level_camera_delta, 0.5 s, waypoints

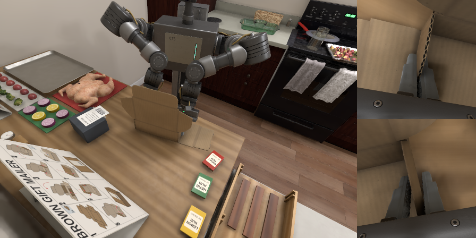R -149 611 594, -31 83 -47, -92 -14 36, 17. L 53 623 529, -16 88 -45, -94 0 33, 2. Base. Camera 642, 5 71 70, 100 -6 0

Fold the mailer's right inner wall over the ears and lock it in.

R499523499500501503507 L499507498498501501498 B500500500
